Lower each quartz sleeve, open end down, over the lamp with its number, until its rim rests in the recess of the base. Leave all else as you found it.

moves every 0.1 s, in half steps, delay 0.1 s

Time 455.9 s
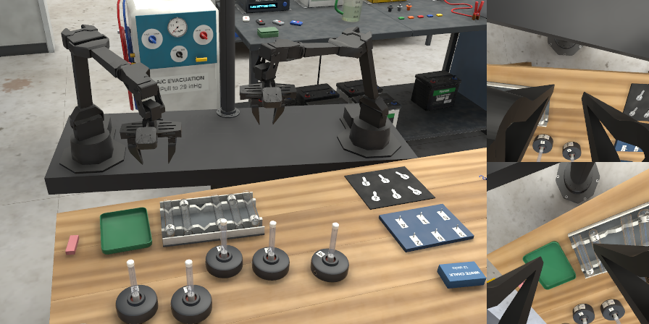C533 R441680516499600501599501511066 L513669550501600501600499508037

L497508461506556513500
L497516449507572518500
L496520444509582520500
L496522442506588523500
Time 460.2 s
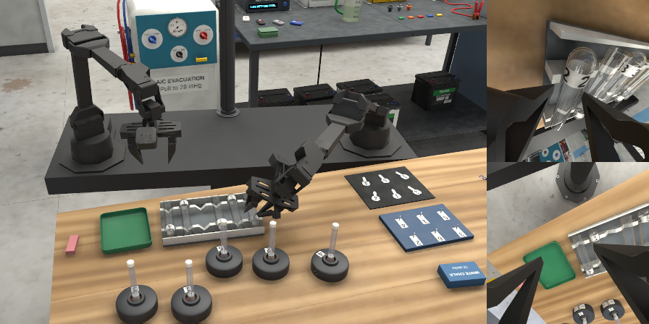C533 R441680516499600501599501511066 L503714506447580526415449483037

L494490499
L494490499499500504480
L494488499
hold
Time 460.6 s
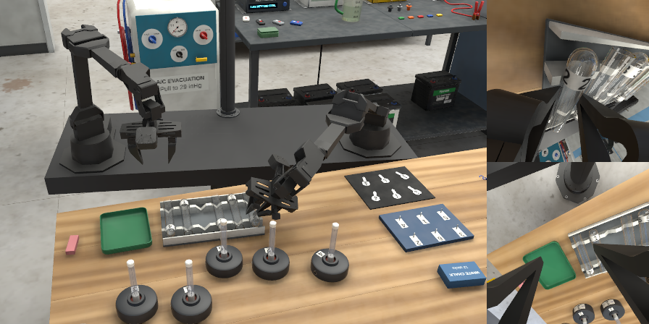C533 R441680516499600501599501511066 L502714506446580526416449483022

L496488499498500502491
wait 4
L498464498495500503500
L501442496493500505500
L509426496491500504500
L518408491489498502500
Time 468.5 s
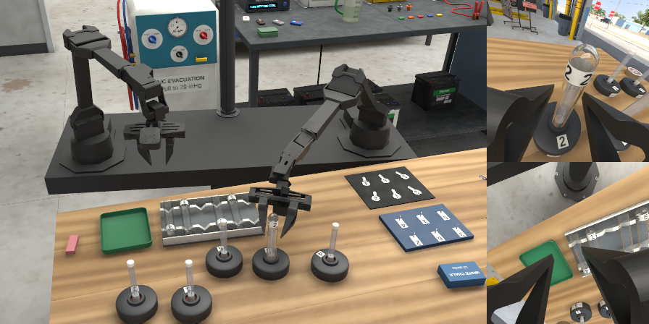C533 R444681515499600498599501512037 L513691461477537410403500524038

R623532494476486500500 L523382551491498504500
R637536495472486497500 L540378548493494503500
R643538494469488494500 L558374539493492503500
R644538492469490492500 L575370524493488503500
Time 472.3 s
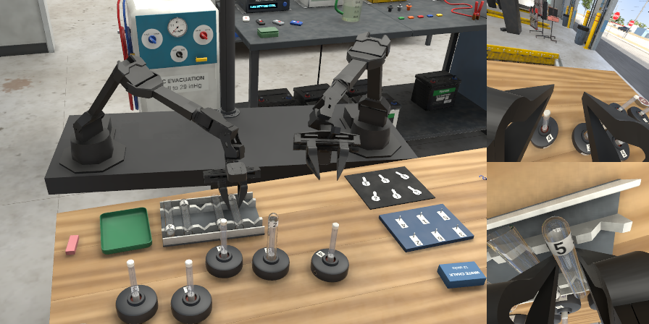C533 R492713509505594467597503523021 L542656467494536407400500507038

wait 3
R505474493497500495500
R507456493497500493500
R508430491498502491500
R510404492499506486500
R509384483502516476500
R507372475508528467500
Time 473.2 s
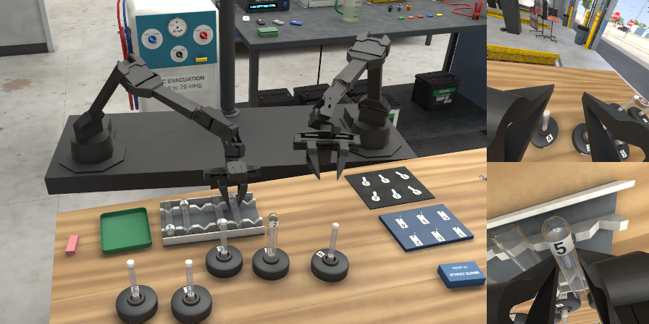C533 R492710510504595469598503522021 L542656467494536407400500507038

R504372464516542456500
R500378453523554449500
R501382447531562443500
R502382445536564437500
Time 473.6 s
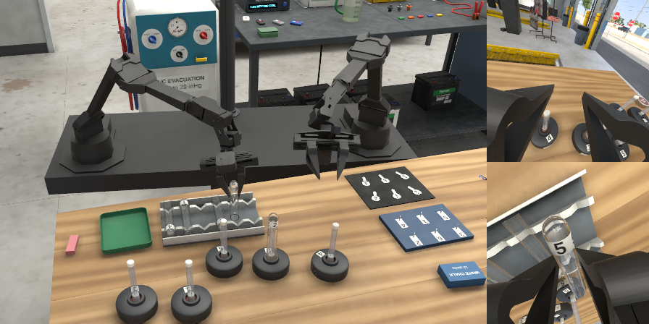C533 R493699505516596478599483497021 L542656467494536407400500507038

R504378444539564434500
R505374442540564434500
R506382442544562435500
R508392445548560438500
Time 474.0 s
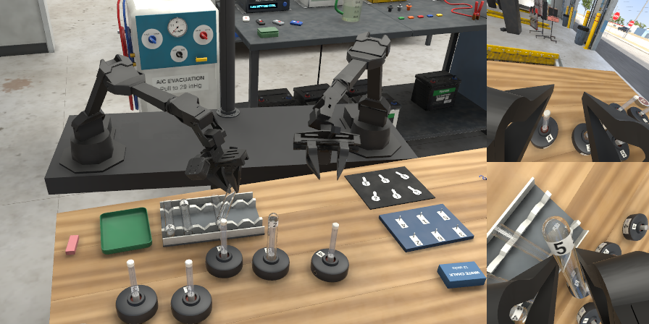C533 R492690498536593490584463460021 L542656467494536407400500507038

R508396447552558438500
R506398444554554439500
R507398438556550437500
R505396428556548437500
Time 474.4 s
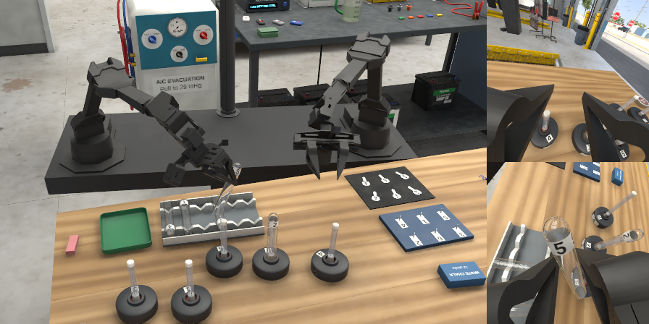C533 R493677489561579499551459424021 L542655467494536407400500507038

R499394414557548435500
R493400405553546434500
R485414402543542441500
R483430405536536450500
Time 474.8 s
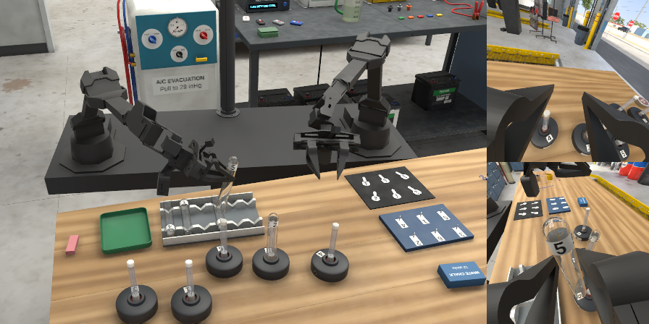C533 R493665477584554501515478404021 L542655467494536407400500507038

R487446426523526462500
R493458452513516472500
R498464477
hold
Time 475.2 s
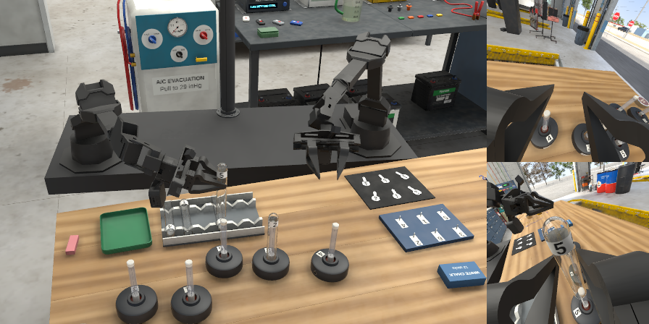C533 R490660463593536493495495400021 L542655467494536407400500507038

hold
hold
R500472500
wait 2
R499458506495500493500
R500446512493500493500
R500448512491500492500
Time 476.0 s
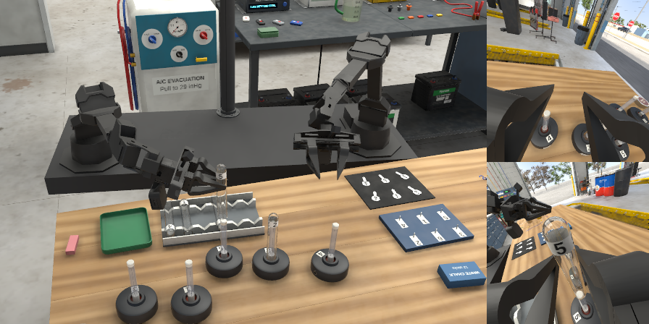C533 R490659462594533493494496400021 L542655467494536407400500507038

R501454514
R503456515
R503460515
R503470515
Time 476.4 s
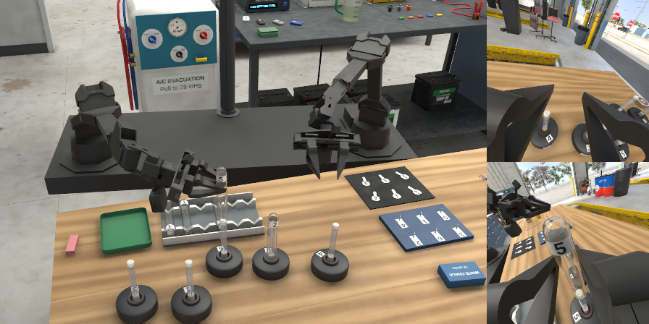C533 R490661462594533493494496400021 L542655467494536407400500507038

R502482513
R502510509495500495500
R505534505499500496500
R505540505501500496500
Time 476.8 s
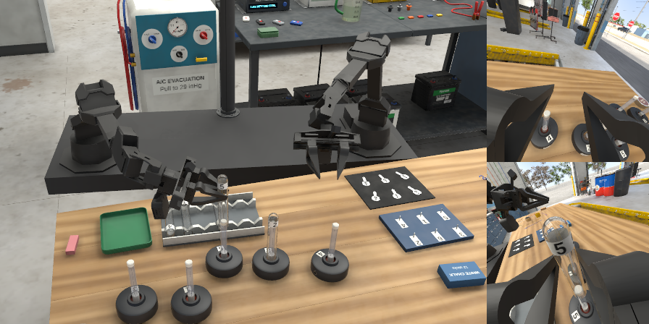C533 R490667463594533493494495400021 L542655467494536407400500507038

R505544505
R506548503
R504548501
R504542501
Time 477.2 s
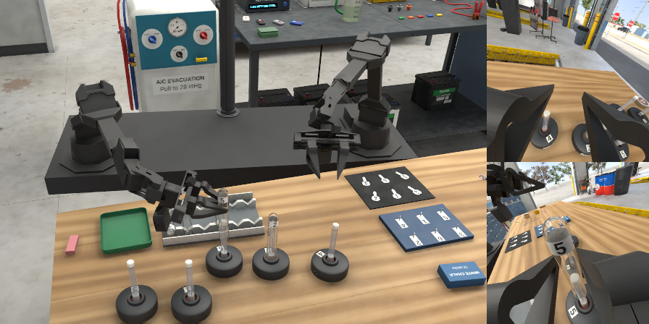C533 R490677463594533493494496400021 L542655467494536407400500507038

R504536501
R504522501
R504508501
hold
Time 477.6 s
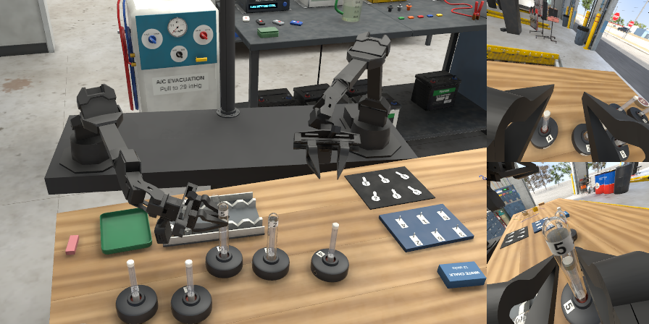C533 R491685463594533493494496400021 L542655467494536407400500507038

hold
hold
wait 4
R504488501
R502494498
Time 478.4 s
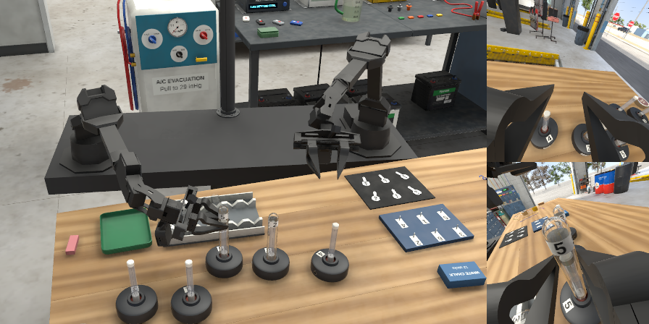C533 R491687463594533493494496400021 L542655467494536407400500506038

R500498498
R500502498
R500502498
R500502498
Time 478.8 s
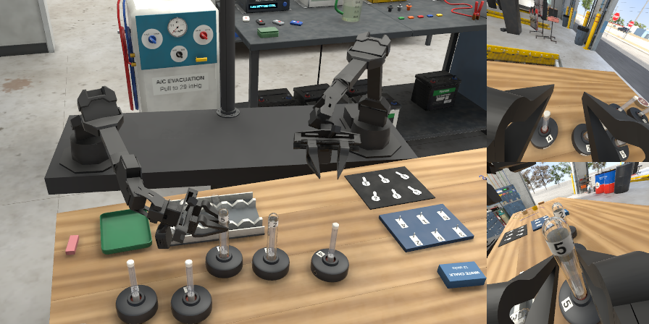C533 R491689463594533494495496400021 L542655467494536407400500506038

R500498498
hold
hold
hold
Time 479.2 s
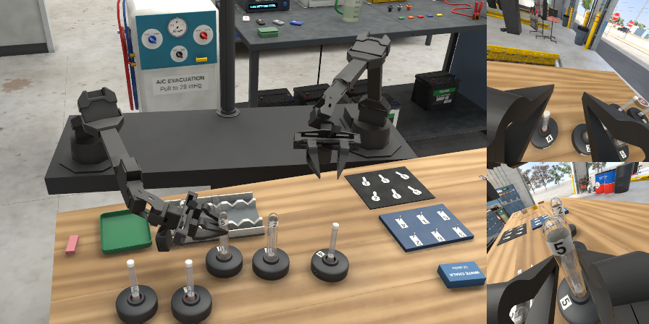C533 R491691463594533494495496400021 L542655467494536407400500506038

hold
R501488496498502498516
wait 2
R500484500
R497464504495500495500
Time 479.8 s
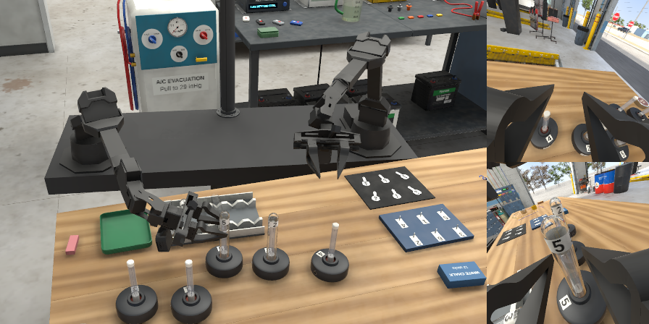C533 R491691463594533493494496400037 L542655467494536407400500506038

R493440505493498495500
R481420505491498494500
R467404504489498496500
R452402507484498501500
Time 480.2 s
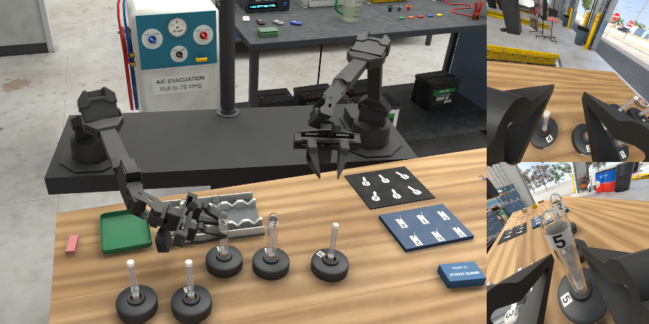C533 R490691464594533494495497400037 L542655467494536407400500506038

R444414516478496508500
R444434530467490523500
R447452545457484535500
R453470558449476548500
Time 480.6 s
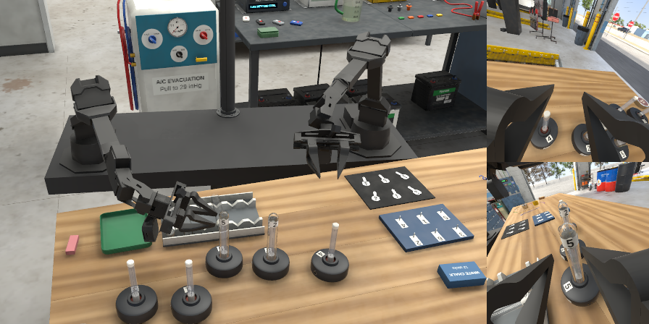C533 R481686467591541494499487401037 L542655467494536407400500506038

R458482565441468554500
R463488568437462558500
R467490569435456557500
R472490566435454555500
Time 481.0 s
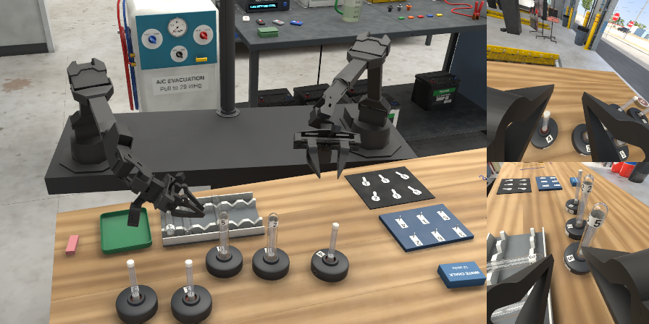C533 R475688475578563494520467408037 L542655467494536407400500506038

R472488562435450553500
R473484556438448552500
R472480554440444552500
R473478550442444550500
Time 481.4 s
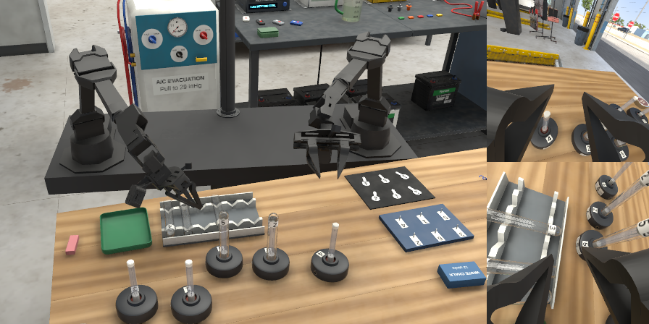C533 R470693486556582490556453432037 L542655467494535407400500506038

R473478548444442551500
R475480546446440549500
R475482546448438550500
R477486547452438550500
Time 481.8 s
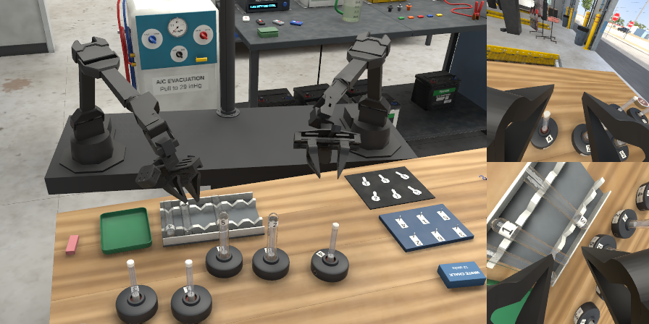C533 R465695495533592481587462468037 L543655467494535407400500506038

R477488547456438549500
R480488543461444546500
R481486535468452539500
R485482524477466526500
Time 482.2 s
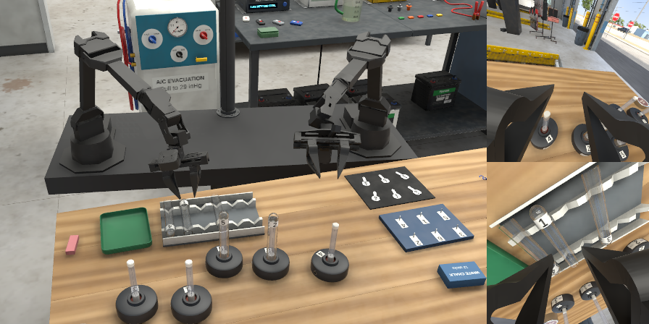C533 R462698503514594469599487507037 L543655467494535407400500506038

R489478514483478515500
R493476505489488506500
hold
hold
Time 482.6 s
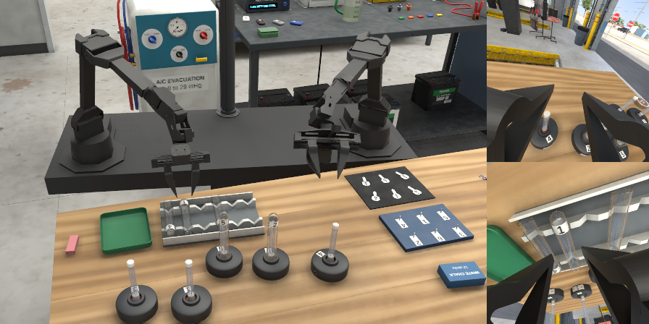C533 R459700506506593463597503522037 L543655467494535407400500506038

R502470498
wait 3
R503486496496498497500
R503502492496500497500
R504524487
R506544481498500498500
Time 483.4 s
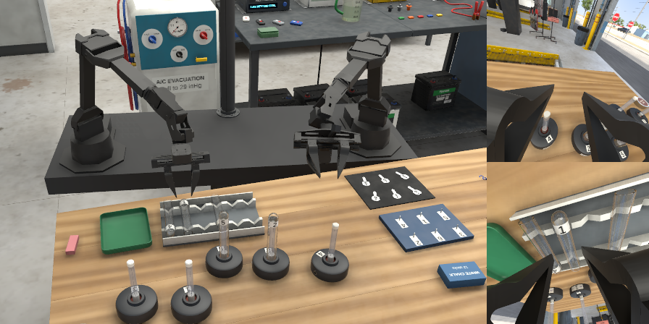C533 R460700506506592462597503523037 L543655467494535407400500506038

R505554474
R505548470
R507534471496500497500
R511516475
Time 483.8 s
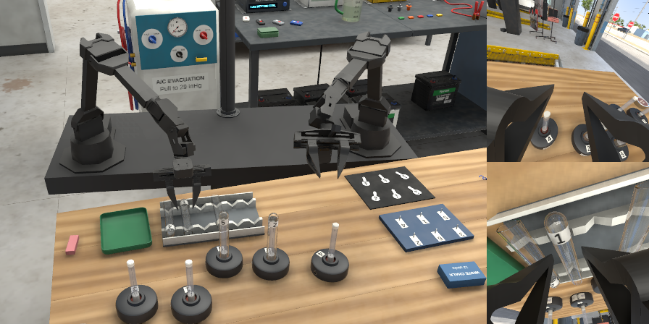C533 R460710503506593463597503524037 L543655467494535407400500506038

R511500482
hold
R508486487495500495480
hold
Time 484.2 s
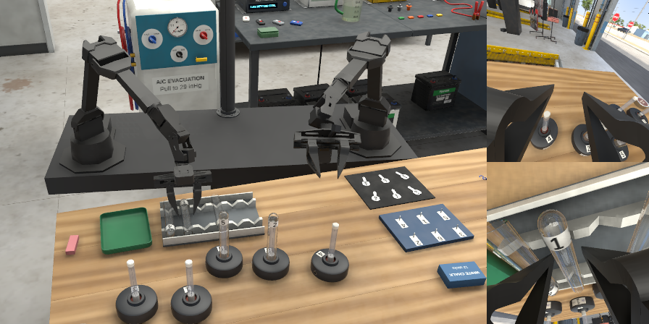C533 R461713502506593463597503524037 L543655467494535407400500506038

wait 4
R505488493496500497490
hold
hold
hold
R507488495
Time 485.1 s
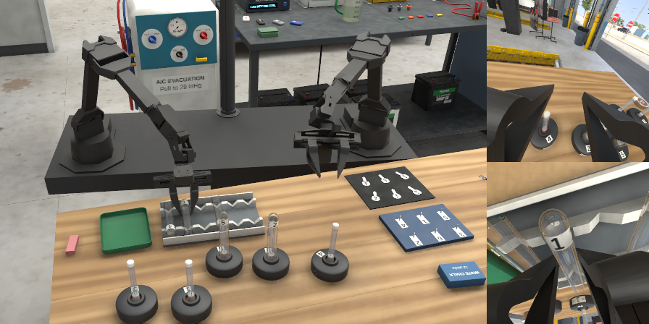C533 R461712501506592462597503524022 L543654467494535407400500506038

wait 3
R509470494497500495500
R512452492495500493500
R510434490493498493500
R510416488491494494500
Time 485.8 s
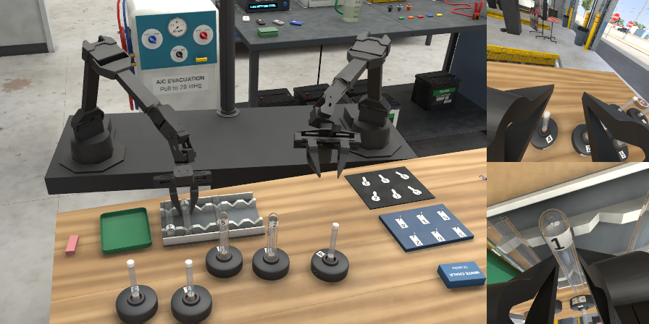C533 R461712501506592462597503523022 L543654467494535407400500506038

R508400477488484498500
R506398465485470505500
R502412445483452515500
R498426431479438525500
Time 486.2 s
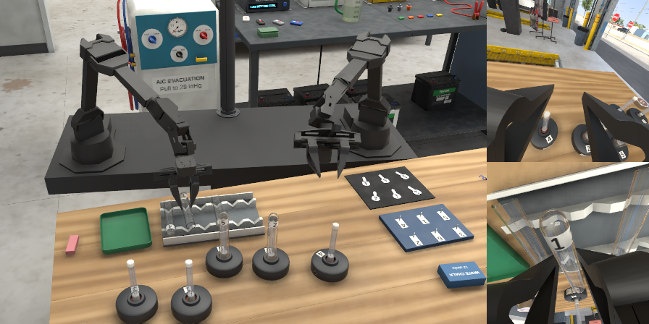C533 R461704499507592461594507532022 L543654467494535407400500506038

R497434418476430530500
R495440414475424536500
R494444411473422538500
R494440411472424540500
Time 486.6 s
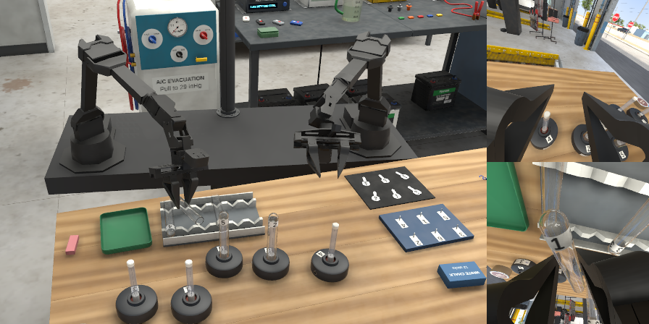C533 R460695487507588454567530568022 L543654467494535407400500506038

R492438411470426541500
R490436413470426543500
R491434413467426545500
R492434411467428545500
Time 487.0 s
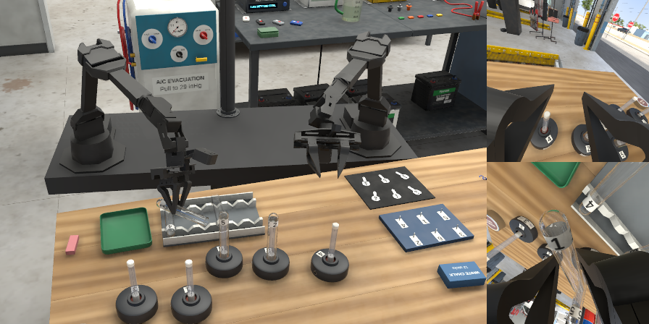C533 R459690476508584447527550582022 L543654467494535407400500506038

R498432412465428546500
R503430415465430546500
R513428417463430546500
R521426416463430544500
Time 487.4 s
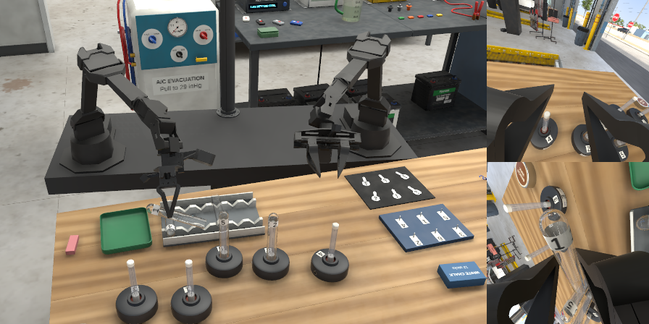C533 R457682463510577437474563574022 L543654467494535407400500506038

R527424418462430544500
R531420418457432545500
R535420421453434544500
R536420425451436546500
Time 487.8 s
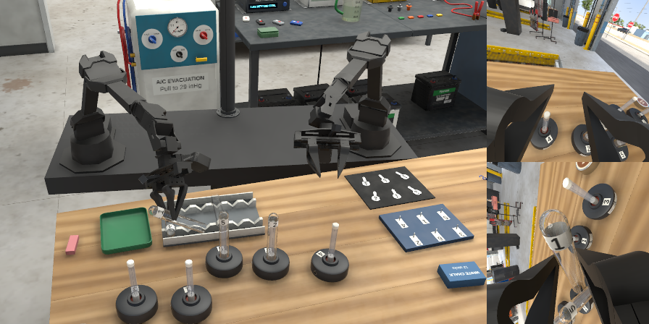C533 R461674451517569429431559541022 L543654467494535407400500506038

R537422430449438548500
R533424431448442550500
R530430434446446549500
R527434440444452551500
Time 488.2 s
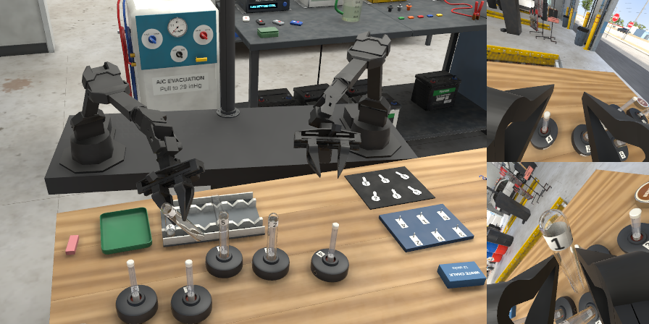C533 R467666440526556421408539497022 L543654467494535407400500506038

R522440447447458545500
R518446457452466538500
R512454470465478526500
R506458481475486514500
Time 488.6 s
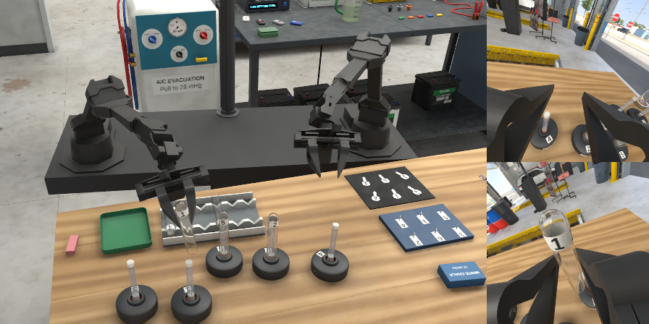C533 R471661431533543416406504466022 L543654467494535407400500506038

hold
hold
hold
hold
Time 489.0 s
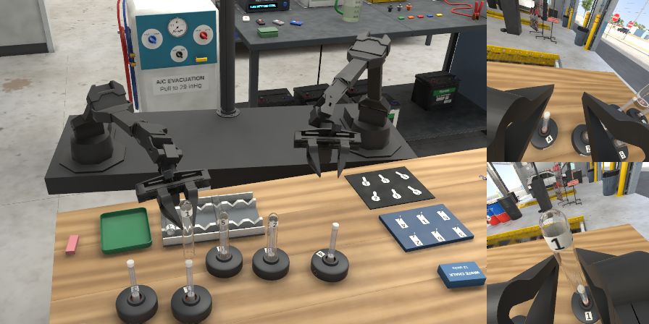C533 R472660429535539415409494460022 L543654467494535407400500506038

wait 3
R496466499
R493462503492500497500
R491454502491500494500
R489450502489500494500
R489444504
R487446504
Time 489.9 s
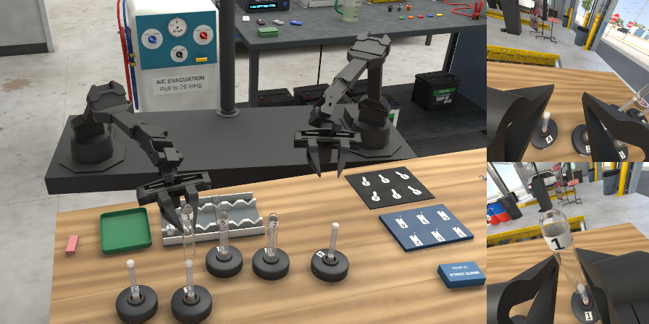C533 R472662428535539415409494460022 L543654467494535407400500506038

R489454504
R489466502
R491476502
R491488502
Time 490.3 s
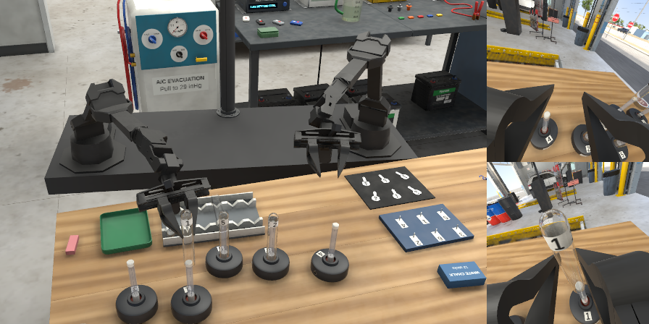C533 R472666428535539415409494460022 L543654467494535407400500506038

R494512501492500497500
R494536499494500499500
R496540497
R496544497
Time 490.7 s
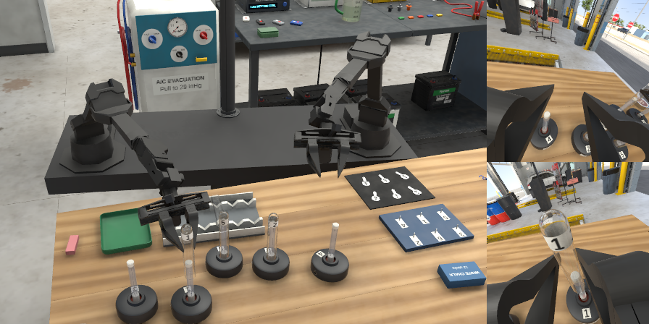C533 R472675428535539415408495460022 L543654467494535407400500506038

R498544498496498501500
R498540498
R500524498
R498512498
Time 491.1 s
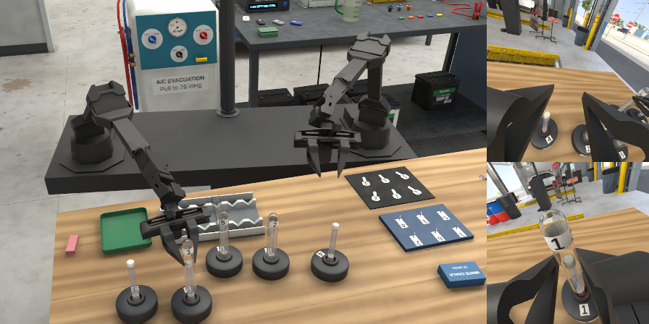C533 R472685428535538415409495460022 L543654467494535407400500506038

hold
hold
hold
hold
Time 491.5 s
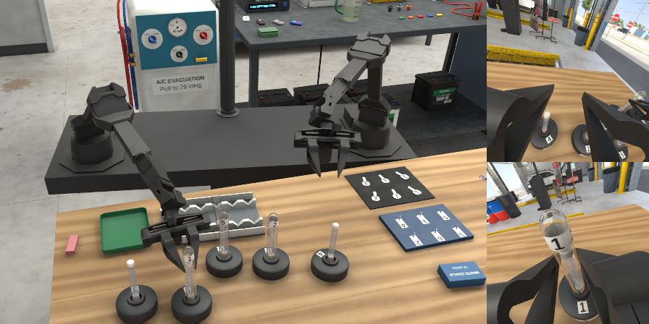C533 R472689428535538415409494460022 L543654467494535407400500506038

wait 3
R499480494
R501478492
R502478490
R500474490
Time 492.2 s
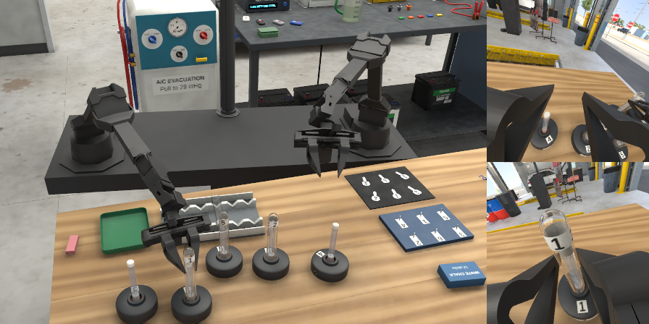C533 R472690428535539415409493459022 L543654467494535407400500506038

R501482496
R500490498
R502496500
R504500501
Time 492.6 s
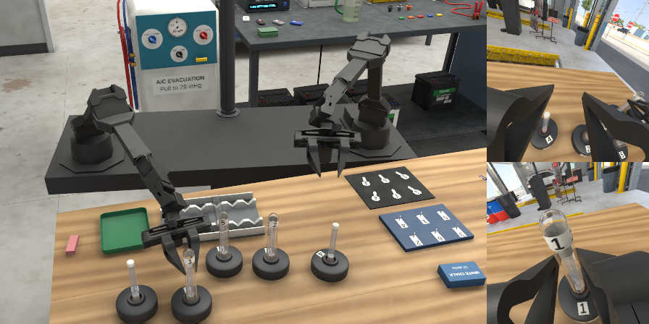C533 R472690428535538414408494460022 L543654467494535407400500506038

hold
hold
hold
hold
hold
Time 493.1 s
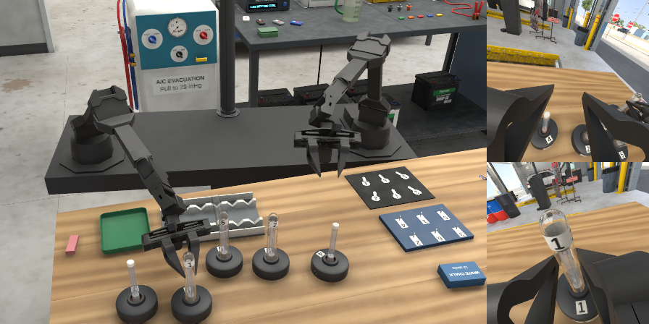C533 R472692428535538414408494460022 L543654467494535407400500506038

R506484501496498497515
R506486501
hold
R504480501
R502456502494500497500
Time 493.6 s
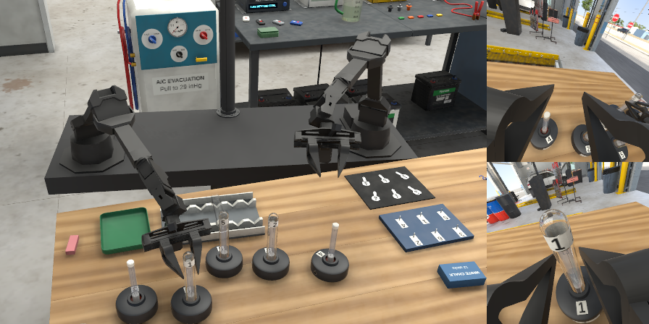C533 R472692428535538414409494460037 L543654467494535407400500506038

R499430508493500495500
R494414519
R490396533493502493500
R483392548498510491500
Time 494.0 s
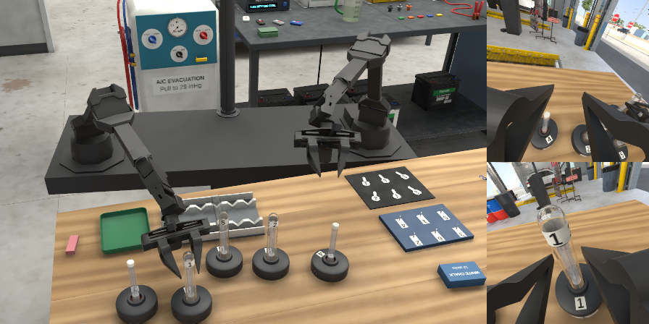C533 R471692429535539415408494460037 L543654467494535407400500506038

R479406561510518492500
R474434577525530494500
R474458589544538494500
R479480606564540493500
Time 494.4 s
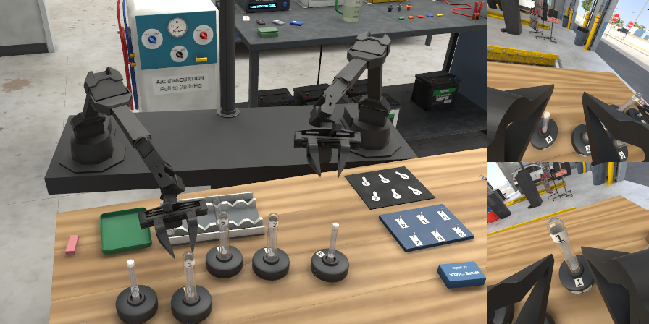C533 R467686438525547415404499471037 L543654467494535407400500506038

R488498624581536492500
R504516635591526492500
R520526644599514490500
R538522647600498488500
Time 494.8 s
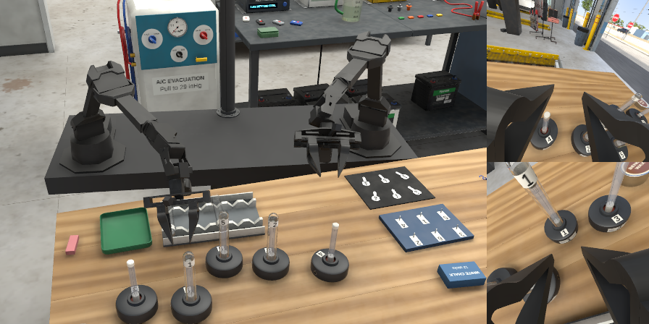C533 R464694457510581443401506492037 L543654467494535407400500506038

R550524647601484484500
R558516641595472481500
R561500631588464475500
R556492614576458475500
